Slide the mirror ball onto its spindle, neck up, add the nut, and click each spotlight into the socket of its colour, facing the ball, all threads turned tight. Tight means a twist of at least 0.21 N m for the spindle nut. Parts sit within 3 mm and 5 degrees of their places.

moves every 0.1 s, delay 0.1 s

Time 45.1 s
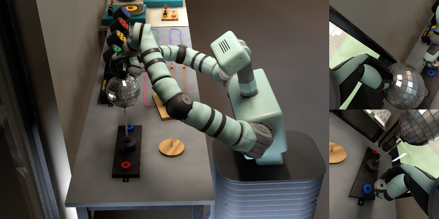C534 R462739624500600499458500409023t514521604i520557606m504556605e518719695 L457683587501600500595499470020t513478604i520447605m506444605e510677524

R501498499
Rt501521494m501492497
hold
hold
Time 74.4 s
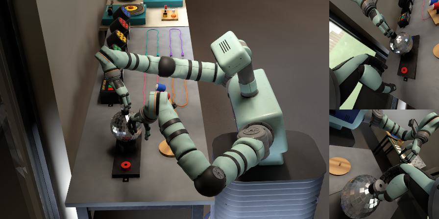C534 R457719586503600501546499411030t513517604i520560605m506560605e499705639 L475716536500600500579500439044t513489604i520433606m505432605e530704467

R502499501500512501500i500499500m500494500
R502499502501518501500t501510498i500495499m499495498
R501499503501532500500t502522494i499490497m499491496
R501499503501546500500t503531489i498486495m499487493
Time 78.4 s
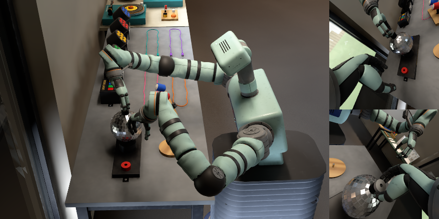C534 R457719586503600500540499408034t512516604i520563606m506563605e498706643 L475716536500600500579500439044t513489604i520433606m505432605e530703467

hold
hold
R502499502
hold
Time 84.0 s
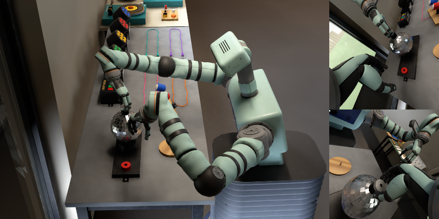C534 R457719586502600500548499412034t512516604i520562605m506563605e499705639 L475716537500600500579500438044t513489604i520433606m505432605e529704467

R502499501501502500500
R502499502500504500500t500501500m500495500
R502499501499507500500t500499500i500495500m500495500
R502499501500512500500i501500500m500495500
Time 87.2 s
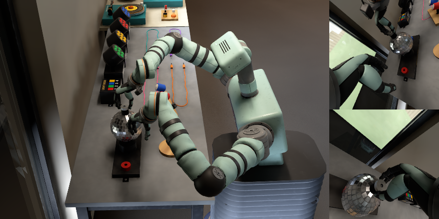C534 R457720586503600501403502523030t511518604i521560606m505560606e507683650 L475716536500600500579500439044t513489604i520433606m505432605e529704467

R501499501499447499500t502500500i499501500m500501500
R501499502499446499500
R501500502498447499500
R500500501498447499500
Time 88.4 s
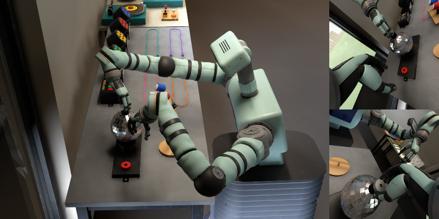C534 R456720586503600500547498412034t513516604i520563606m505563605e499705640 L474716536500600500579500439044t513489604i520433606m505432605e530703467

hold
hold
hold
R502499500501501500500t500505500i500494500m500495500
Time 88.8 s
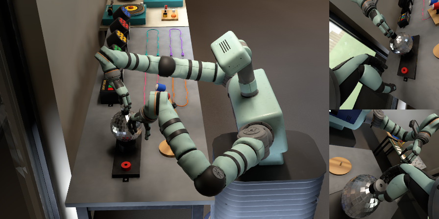C534 R457719586502600500548499412034t513516604i520563606m505563605e499704639 L475716537500600500579500438044t513489604i520433606m505432605e530704467

R503499501501502500500
R503499502500505500500t500505500i500494500m500495500
R502499501500507500500t500499500i500493500m500495500
R502499501500511501500i500499500m500495500
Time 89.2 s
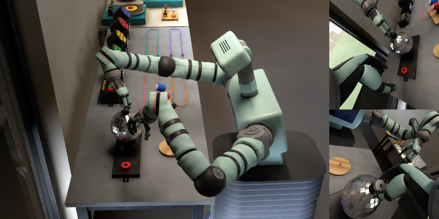C534 R457720586503600501545500411027t512518605i520558606m505558605e499705641 L475716536500600500579500439044t513489604i520433606m505432605e530704467

R502499502500518501500t501507499i499496499m500498499
R501499503500533500500t502520495i498492497m500494497
R501499502501547500500t504530490i498486495m500490495
R502498502501552501500t505530489i498485495m500488495e505504534
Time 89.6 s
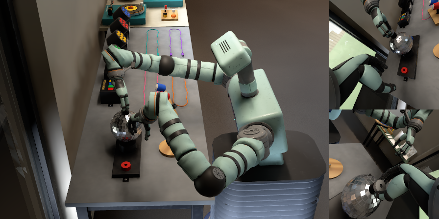C534 R457720586502600501524501403025t512518604i520556606m505556605e499708650 L475716536500600500579500438044t513489604i520433606m505432605e530704467

R502498501500553501500t505529489i498484495m499488495
R502498501500553500500m499487495
R503498501501553500500
R502498500501553501500t507528489
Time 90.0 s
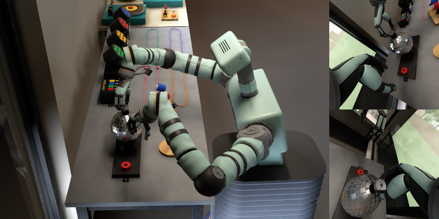C534 R457720586503600501440502420022t510521604i521556606m505555605e502706663 L475716537500600500579500438044t513489604i520433606m505432605e530704467

R502498500501553501500
R503498500501553500500
R502498499501553500500
R502498499502554501500i496483494
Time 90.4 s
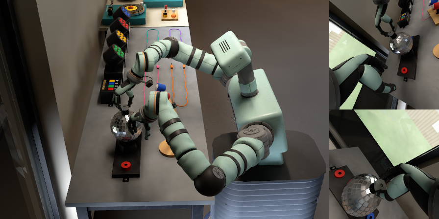C534 R457720587503600500403503478022t510522604i521556606m505555605e505690659 L475716537500600500579500438044t513489604i520433606m505432605e530704467

R502498499502554500500
R502498499502553500500
R502498500502550501500
R502497500502531501500
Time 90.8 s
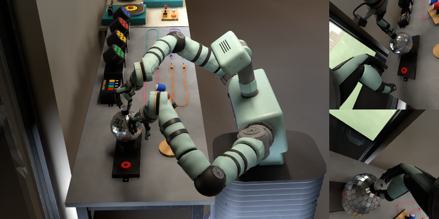C534 R457720587503600500423502563022t511522604i520556606m505555605e510676638 L475716537500600500579500438044t513489604i520433606m505432605e529704467

R502497500501511500500
hold
hold
R501498500500497500500t505522493i499486496m500491496
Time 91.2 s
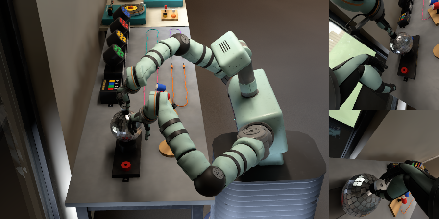C534 R457720587502600501443501582022t511522604i519557606m504555605e513673629 L474716537500600500579500439044t513489604i520433606m505432605e529704467

R501498500500493500500t502508499i500495499m500497499
R501498500500488500500t500499500i500501500m500501500
R501498500499481500500t499499500i499501500e491509521
R501499500499465499500t499498500i499502500m500502500
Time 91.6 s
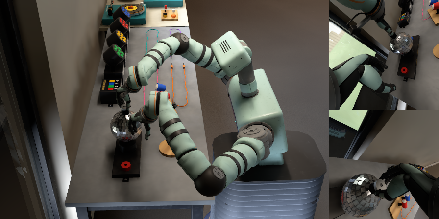C534 R457720587502600501435501576024t512520604i520558606m504556605e512674632 L475716536500600500579500438044t513489604i520433606m505432605e530704467

R501499500498449499500t499498500i499501500m500502500
R501498501498442499500t500495499i500504499m500504499
R502498501498441500500t501496500m501504499
R501498501498442500500t501498500
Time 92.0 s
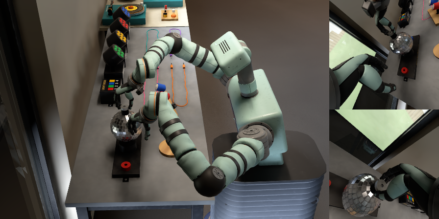C534 R457720586503600501402503517030t511518604i519561606m504560605e506684652 L474716536500600500579500439044t513489604i520433606m505432605e529704467

R501499502498442499500i501500500m501501500
R500499502498441499500
R500499501498441500500
R501500500499441499500
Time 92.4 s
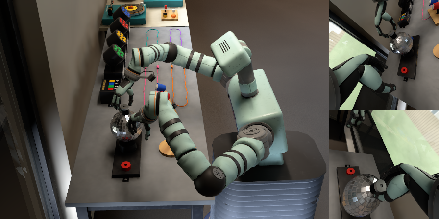C534 R457719586502600501425503434035t512516604i520563605m505563605e502702664 L475716536500600500579500439044t513489604i520433606m505432605e529704467

R501500500499441499500
R501499499498441500500
R502499499498445500500
R502499500499466501500
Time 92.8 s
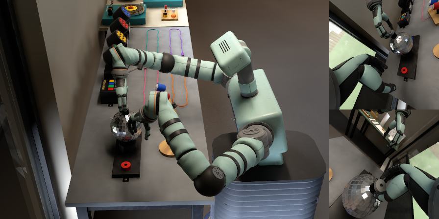C534 R457720586503600501504501400034t512516604i520562605m505562605e499709653 L475716537500600500579500439044t513489604i520433606m505432605e529704467

R502499500500488501500
Rt501500500
hold
R502498502
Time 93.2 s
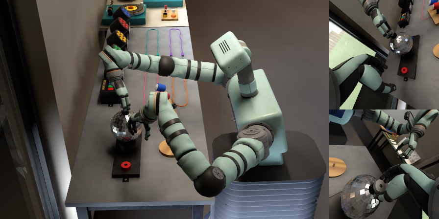C534 R457720586502600500534499406034t512516604i520562605m505562605e498707645 L475716536500600500579500439044t513489604i520433606m505432605e529704467

hold
R502499501500501500500t500505500i500495500m500496500
R501499501500502500500
R501498501500503500500i500495500m500496500
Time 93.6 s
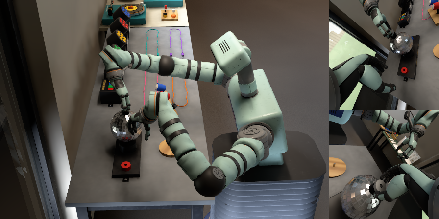C534 R457720586502600500533500406031t513517604i520560605m505561605e498707646 L475716536500600500579500439044t513489604i520433606m505432605e529704467

R502498501500505500500t500499500i500494500m500496500
R502499501500509500500i500499500m500496501
R502499501501514500500m500496501
R501499502501527500500t500501500i499498499m501500500
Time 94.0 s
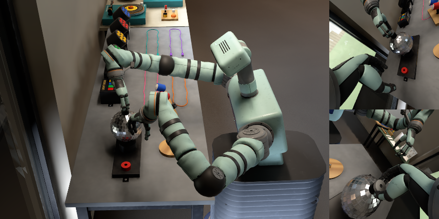C534 R457720586503600501523500403027t512517604i521557606m505557606e498708648 L475716536500600500579500439044t513489604i520433606m505432605e529704467

R501498502501544501500t501512498i499493498m500497498e504507531
R502498502501554501500t502522494i498488497m500492496
R502498502501558501500t503531489i498484495m499486494
R501498502501559501500t503528490m499486494
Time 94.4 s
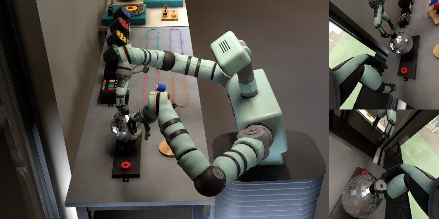C534 R457720586503600502456503410024t512520604i520556605m506557605e500708660 L475716536500600500579500438044t513489604i520433606m505432605e530704467

R501498501501558501500i497483495m499485494
R502498501500558501500t504527490i497484495
R502498501501559501500
R502498502502559500500
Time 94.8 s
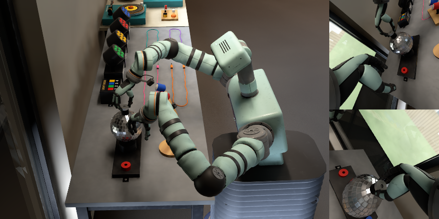C534 R457720586503600500403503477022t512521604i521555606m505557605e504694662 L474716536500600500579500439044t513489604i520433606m505432605e530704467

R502498501502559500500
R502498501502559501500
R503498501502558501500
R503497501502545501500
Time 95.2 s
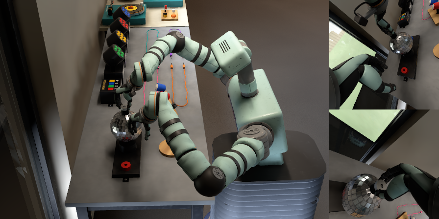C534 R457720586503600500421502561022t512521604i521555606m505556605e509677642 L475716536500600500579500439044t513489604i520433606m505432605e529704467

R503497501501522501500
R503497501
hold
hold
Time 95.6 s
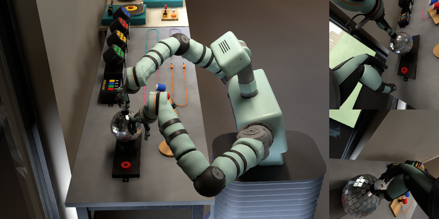C534 R457720586502600500443501582022t512521604i521555606m505556605e513673629 L474716536500600500579500438044t513489604i520433606m505432605e529704467

R503497501501497499500t502514496i498492497m500492497
R503497501500493499500t499500500i500499500m500499500
R503498501500488499500t499499500i500501500m500501500
R502498501500481500500t499499500i500501500m500502500e491509519
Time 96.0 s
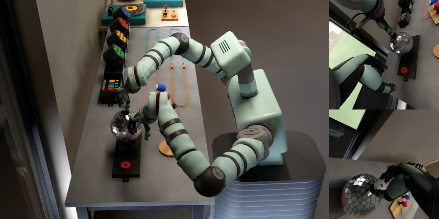C534 R457720586502600501439501579024t513520604i521556606m505557606e513673630 L474716536500600500579500439044t513489604i520433606m505432605e530704467

R502499500499467500500t499498500i500501500m500502500
R501499501498454499500t499498500i500502500m500502500
R501498501498448499500t500496500i499506499m500505499
R501498501499447500500t500498500m500505499
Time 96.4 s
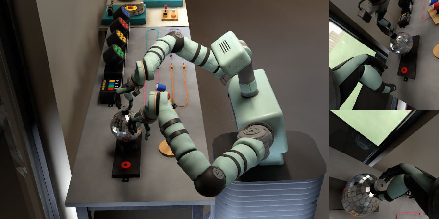C534 R457720586503600501406502533030t512517604i522560606m505561606e508679645 L475716536500600500579500438044t513489604i520433606m505432605e529704467

R501498501499447500500i499503499m500503499
R501499501498447499500i499500500m500499500e490545528
R500499501498447499500m500498500
R500500502499447499500
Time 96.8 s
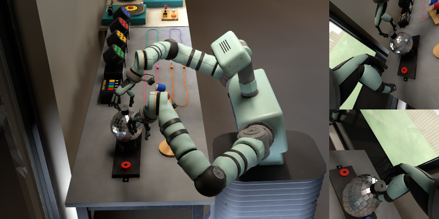C534 R457719586502600501411502454035t512516604i520563605m505563605e504695662 L475716536500600500579500439044t513489604i520433606m505432605e530704467

R501500501499446499500
R501499500498446500500
R501499500498447500500
R501500500499447500500
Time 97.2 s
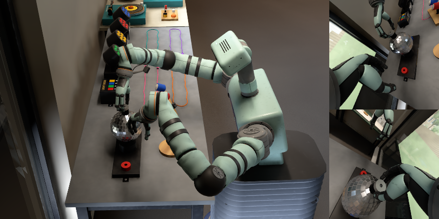C534 R457720587503600501472501404034t512516604i520563605m505562605e501708661 L475716537500600500579500439044t513489604i520433606m505432605e530703467

R502499500499447500500
R502499500499450500500
R502498499500469501500
R503498500501490501500
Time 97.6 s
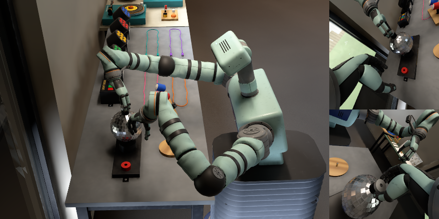C534 R456720586503600500545498411034t512516604i520563605m505562605e499706643 L474716536500600500579500439044t513489604i520433606m505432605e530703467

hold
R502499503500500501500
hold
hold
